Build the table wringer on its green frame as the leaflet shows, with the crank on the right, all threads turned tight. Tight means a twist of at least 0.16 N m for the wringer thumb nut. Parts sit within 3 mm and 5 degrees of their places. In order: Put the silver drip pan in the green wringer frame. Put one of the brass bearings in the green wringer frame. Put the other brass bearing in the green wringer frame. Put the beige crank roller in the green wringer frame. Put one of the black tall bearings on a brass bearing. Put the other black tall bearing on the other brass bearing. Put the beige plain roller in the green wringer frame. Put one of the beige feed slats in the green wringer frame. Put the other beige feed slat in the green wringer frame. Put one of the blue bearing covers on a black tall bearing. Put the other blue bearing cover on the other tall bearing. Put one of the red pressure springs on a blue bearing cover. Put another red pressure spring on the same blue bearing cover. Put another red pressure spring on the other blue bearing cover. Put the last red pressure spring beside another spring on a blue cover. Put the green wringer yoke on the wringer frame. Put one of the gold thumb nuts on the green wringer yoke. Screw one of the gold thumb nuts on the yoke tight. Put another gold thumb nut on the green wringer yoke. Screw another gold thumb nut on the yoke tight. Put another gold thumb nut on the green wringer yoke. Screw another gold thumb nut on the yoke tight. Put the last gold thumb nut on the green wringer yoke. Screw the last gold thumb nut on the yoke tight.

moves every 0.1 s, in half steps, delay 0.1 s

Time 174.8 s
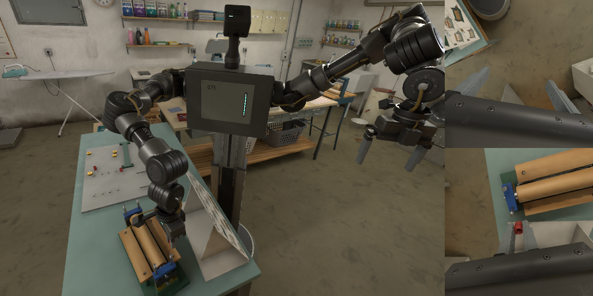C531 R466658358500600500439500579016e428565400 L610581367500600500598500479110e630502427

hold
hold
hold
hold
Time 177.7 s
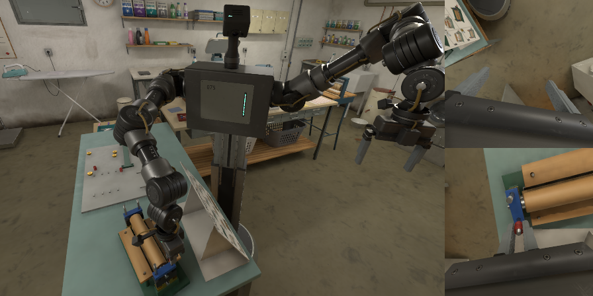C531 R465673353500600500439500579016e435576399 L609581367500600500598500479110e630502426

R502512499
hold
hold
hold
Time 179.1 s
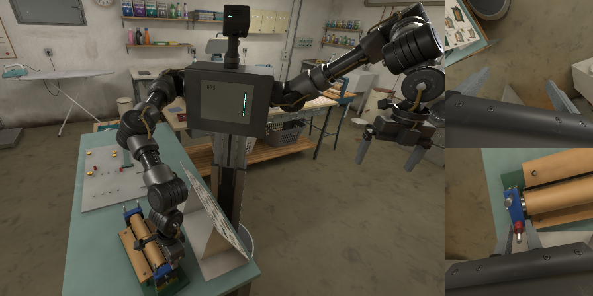C531 R466677354500600500439500579025e436579400 L609581367500600500598500479110e630502426

R496420499
R486422502500502500503
R468440503500506500500
R444466508502512499500
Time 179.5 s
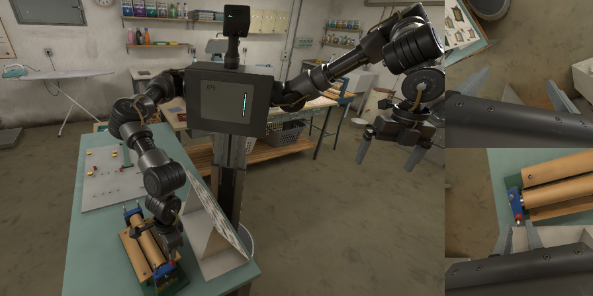C531 R464663354500600499439501580028e432570400 L610581367500600500598500479110e630502426

R411494516502520499500e422490517
R385510522502526499500e405498524
R371520530500530500500e394504536
R369522535500532500500
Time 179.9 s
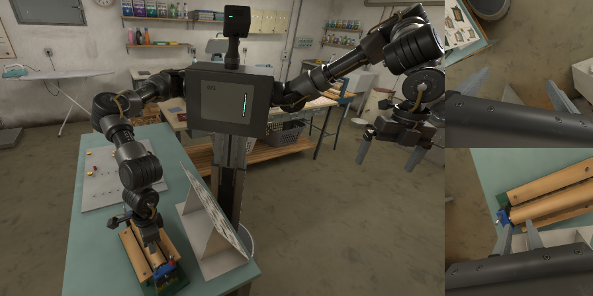C531 R446662357500600500451500587028e418567403 L610581367500600500598500479110e630503426

R368522539500532500500
R368524539500532500500
R371522543500532500500
R372524546502532499500
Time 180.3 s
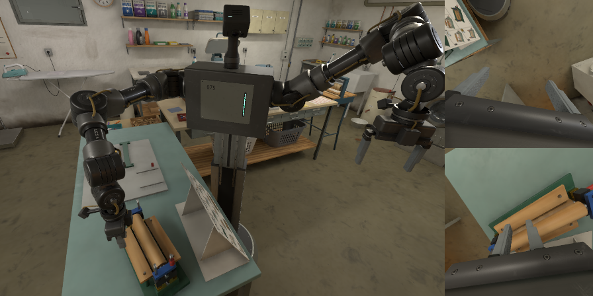C531 R421666364500600499471501596028e397569412 L609581367500600500598500479110e630502426

R374524554502532499500e420508561
R376524562500534500500
R383522570500534500500
R387524575501536502500
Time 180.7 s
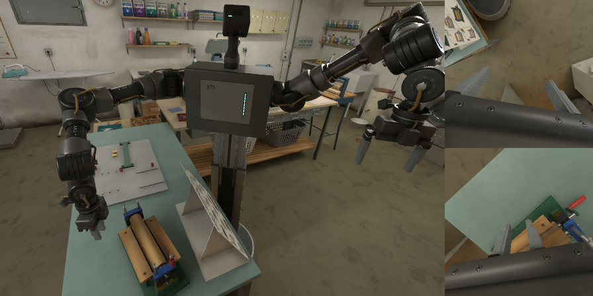C531 R396671375501600500494500600028e380571425 L609581367500600500598500479110e630502426

R385524578501536502500
R390524579500534500500
R391524583500534500500e445506583
R395526588500536500500e451508581
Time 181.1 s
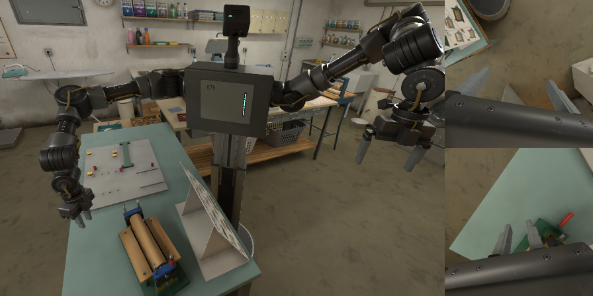C531 R374675391501600500517500598028e367574441 L609581367500600500598500479110e630502426

R402524592500536500500e456508584
R409524600500536500500e459508587
R417524606500534500500
R423524613500534500500
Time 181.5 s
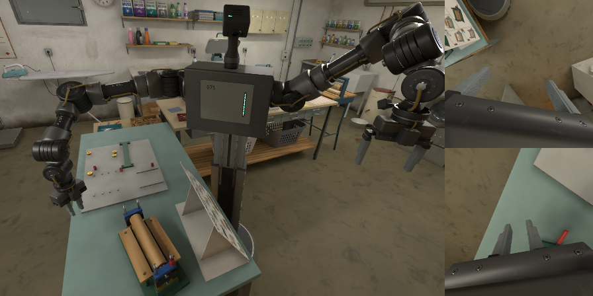C531 R355681410501600500541500591028e358576458 L609581367500600500598500479110e630502426

R427522613500534500500
R428522615501534502500
R429524619501534502500
R435524617500534500500
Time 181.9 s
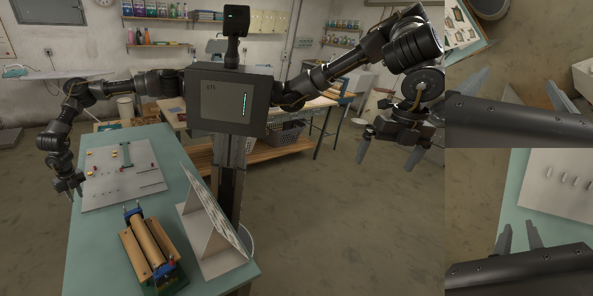C531 R341685432500600500561500579028e353577476 L609581367500600500598500479110e630502426

R440522622500534500500
R447522624500532500500
R456522632500530500500
R462520632500530500500
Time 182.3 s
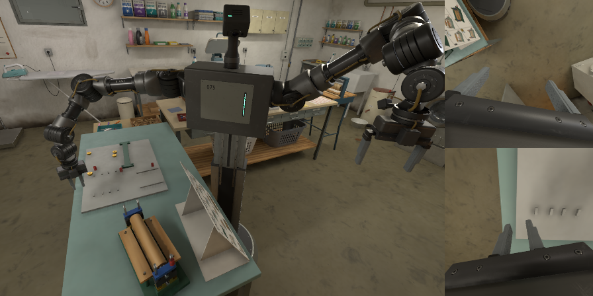C531 R329690456500600500577500563028e351577493 L609581367500600500598500479110e630502426

R467518633500530500500
R468520632500530500500
R470520636500528500500
R470520632500528500500
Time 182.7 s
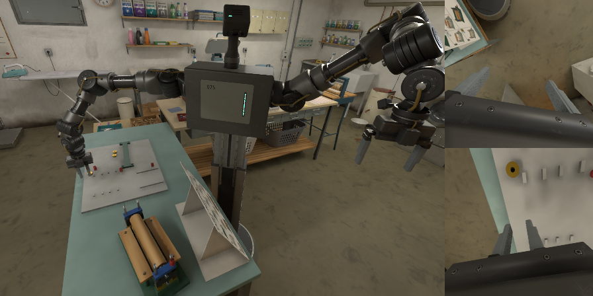C531 R323694483500600500589500546028e352575506 L609581367500600500598500479110e630502426

R470518630500528500500
R471518621500526500500
R479512596500520500500
R487510569500514500500
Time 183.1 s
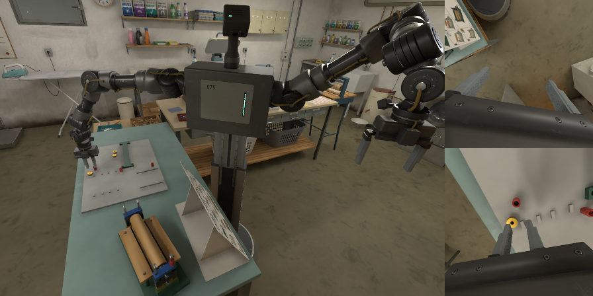C531 R317698507501600500595499530028e353574511 L609581367500600500598500479110e630502426

R493504533500508500500
hold
hold
hold
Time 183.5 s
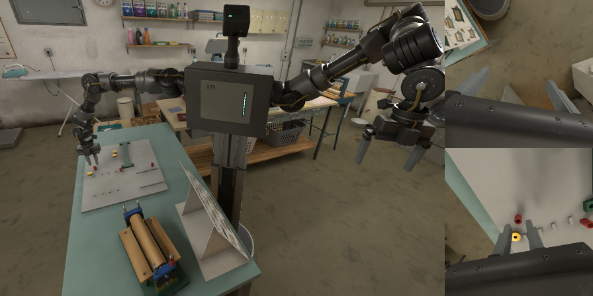C531 R316699514501600500597499525028e353576511 L609581367500600500598500479110e630502426

hold
R499520502
R499540502501500502500e501544483
R501548502e503550480
R499540504
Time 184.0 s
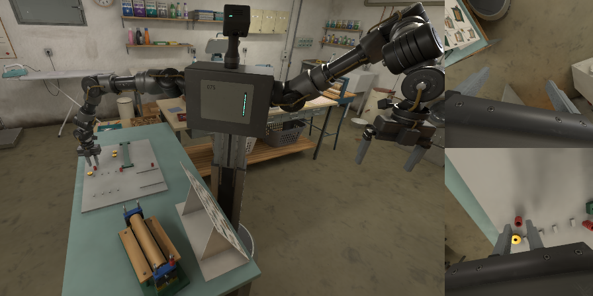C531 R316701514501600500597499525028e353579509 L610581367500600500598500479110e630502426

R500524500
hold
hold
R501500498500500500479
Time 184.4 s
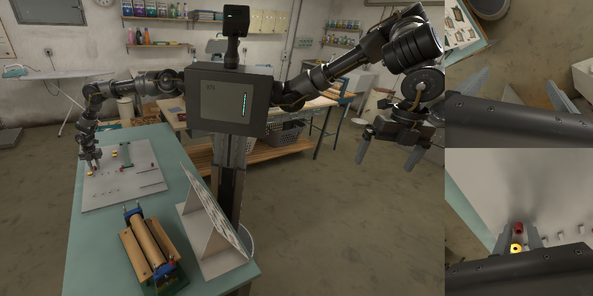C531 R316708515500600500597500525028e354585507 L609581367500600500598500479110e630502426

R499500498
hold
R500500500
hold
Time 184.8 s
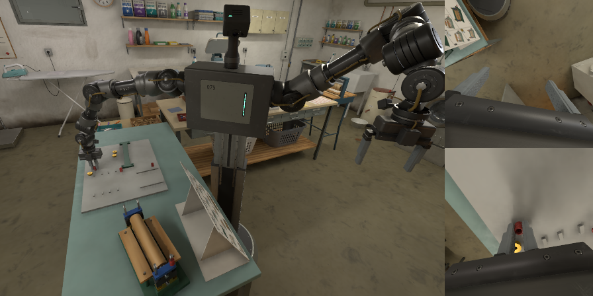C531 R316708514500600500597500525015e354585507 L609581367500600500598500479110e630502426

hold
R503474495
R511452488
R527440471500492500500
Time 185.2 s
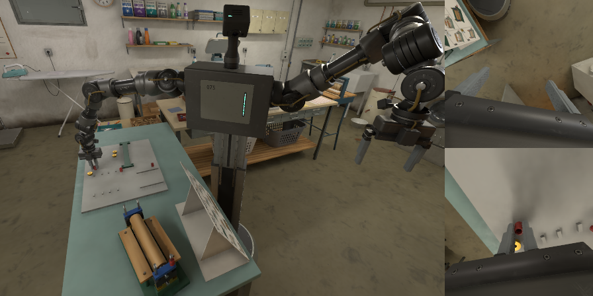C531 R316705514500600500597500525015e353583508 L609581367500600500598500479110e630502426

R548448450499480498500
R569452423499470498500
R583458408500466500500
R591460398500466500500
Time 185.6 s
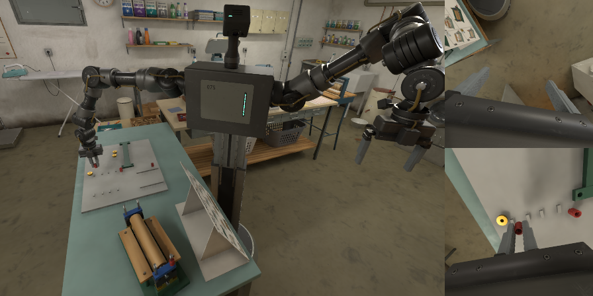C531 R324696505500600500594500535015e353570515 L609581367500600500598500479110e630502426

R591460398499466498500
R591460398499464498500
R591460398500464500500
R593460397500464500500
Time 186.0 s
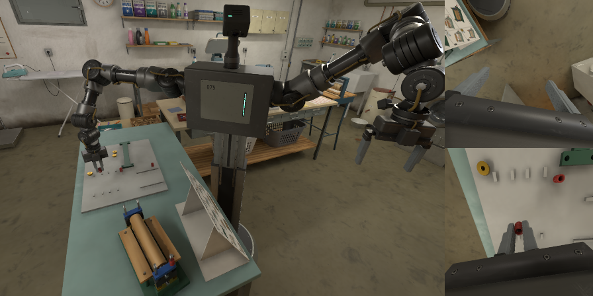C531 R344687483500600500581500559015e354565517 L609581367500600500598500479110e630502426

R593460397501466498500
R591460398501466498500
R593460397500464500500
R591462398500464500500
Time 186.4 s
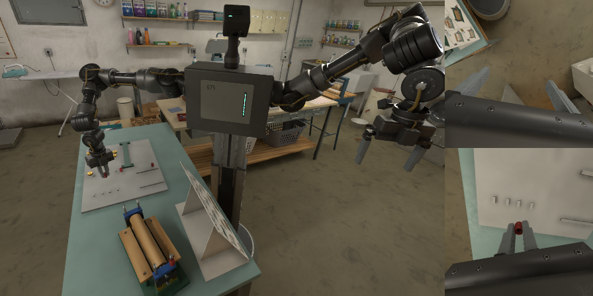C531 R362678462500600500564500577015e352569511 L609581367500600500598500479110e630502426

R591462398500464500500
R591460398502466499500e499542392
R593460397500466500500e507534377
R593460397500466500500e514514364
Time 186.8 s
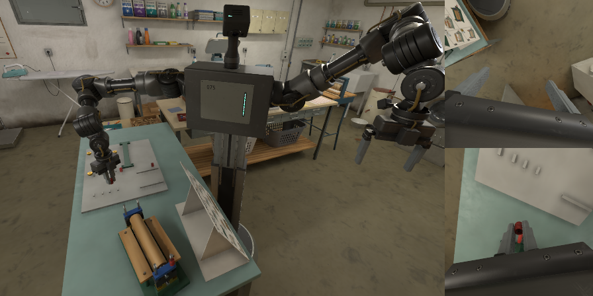C531 R379670442500600500544500590015e352578494 L609581367500600500598500479110e630502426

R594462397500464500500e523492353
R593462397502464499500e535464344
R591464400502464499500e548448346
R593470397500464500500e561434348
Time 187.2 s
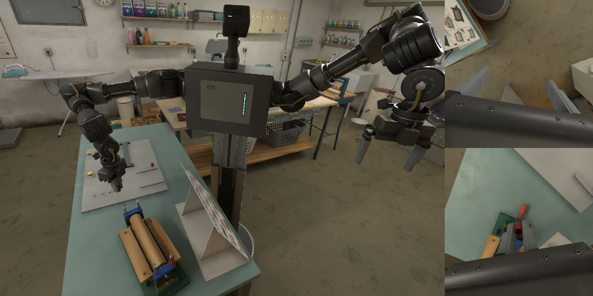C531 R397663422500600500521500598015e356577465 L609581367500600500598500479110e630502426

R594478397500464500500e574440357
R594486395500464500500e582460369
R596492394499464498500e587484386
R596498394498462499500e593494397
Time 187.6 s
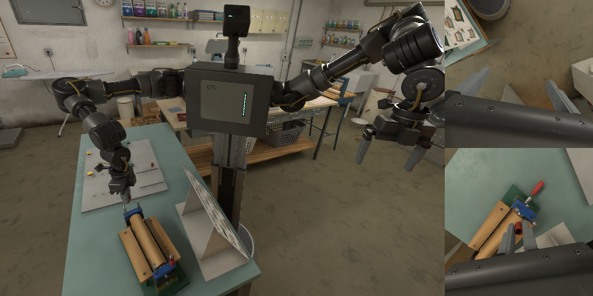C531 R416659401500600501496499600015e369566437 L609581367500600500598500479110e630502426

R595498392498462499500
R594496395498464501500
R596498394500464500500
R596498394500464500500
